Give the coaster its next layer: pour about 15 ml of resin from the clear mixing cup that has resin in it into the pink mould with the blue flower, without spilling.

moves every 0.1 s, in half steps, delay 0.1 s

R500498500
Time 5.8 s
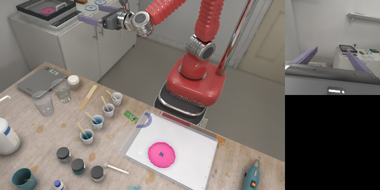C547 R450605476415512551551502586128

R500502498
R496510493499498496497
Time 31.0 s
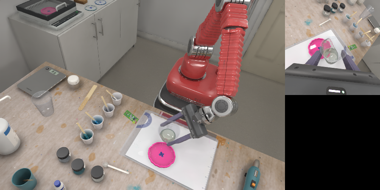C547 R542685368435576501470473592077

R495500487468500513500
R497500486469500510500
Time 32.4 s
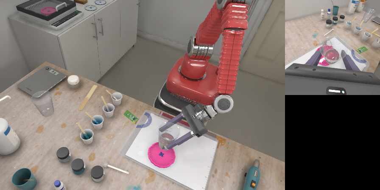C547 R540686364427564478471500596077

hold
hold
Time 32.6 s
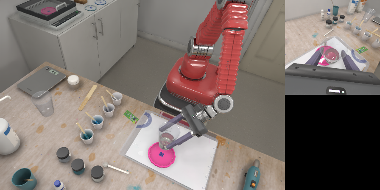C547 R540686364427564478471500596077

R495490503
R489482506
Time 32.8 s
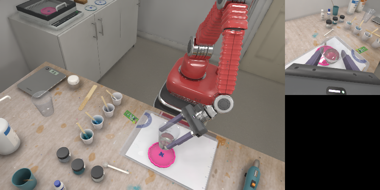C547 R540686364427564478471500596077

R478468511
R467454517
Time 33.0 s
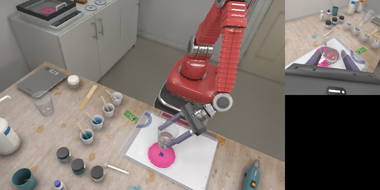C547 R539684365427564478471500596077

R451438522500502502500
R438430527
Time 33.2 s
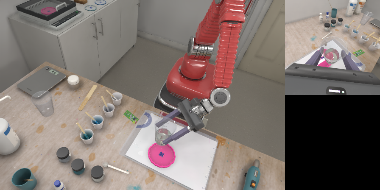C547 R534679367427564478471500596076

R424434526500504500500
R411444526500504500500
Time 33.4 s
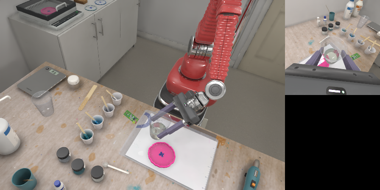C547 R528672369426564479472500596076

R402462522500506502500
R396476521500508502500
